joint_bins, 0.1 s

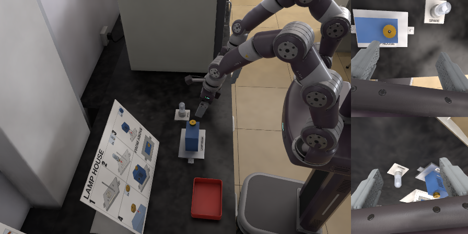R joints 6 -5 43 101 31 36 -86, 418 -160 186, 19 28 -94, -82 57 1, 94. L joints -18 18 13 105 0 27 -160, 476 51 196, 28 -9 -96, 2 -100 10, 94. Torso joints 711. Base. Camera 318 872 1047, 21 -64 -74, -96 -27 -4

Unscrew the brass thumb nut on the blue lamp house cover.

128 129 128 127 128 128 128 255 128 129 128 127 128 128 128 255 128 129 126 130
